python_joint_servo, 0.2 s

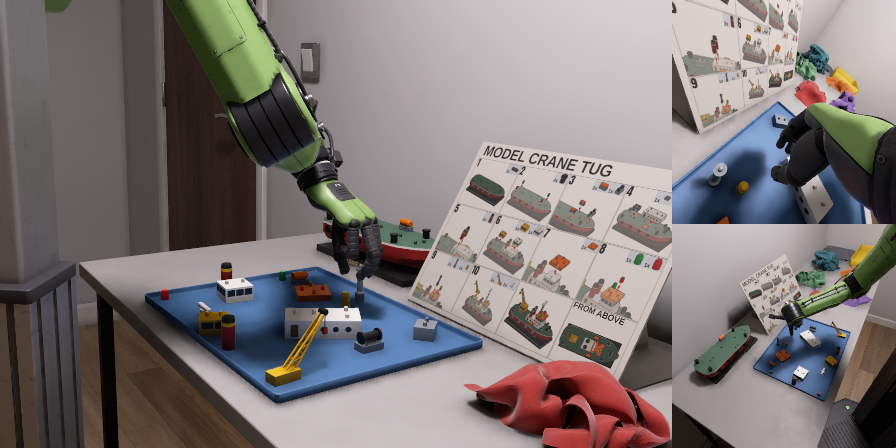R joints -13 31 99 -111 130, 253 -436 81, -2 -5 -100, -63 -77 5, 26, tips 15 26 124, 24 67 125, 6 68 125, -10 40 66. Torso joints 870. Base. Camera -854 -498 397, 97 8 -22, 9 -100 2
arm.servo_j([-0.235, 0.541, 1.731, -1.940, 2.271])
arm.gripper.move(0.026)
arm.move_thumb(0.015, 0.026, 0.124)
arm.move_index(0.024, 0.067, 0.125)
arm.move_middle(0.006, 0.068, 0.125)
arm.move_ring(-0.010, 0.040, 0.066)
torso.move(0.870)
base.move(0.000, 0.000, 0.000)

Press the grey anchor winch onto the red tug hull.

arm.servo_j([-0.235, 0.541, 1.732, -1.940, 2.270])
arm.move_thumb(0.015, 0.027, 0.124)
arm.move_ring(-0.010, 0.040, 0.065)
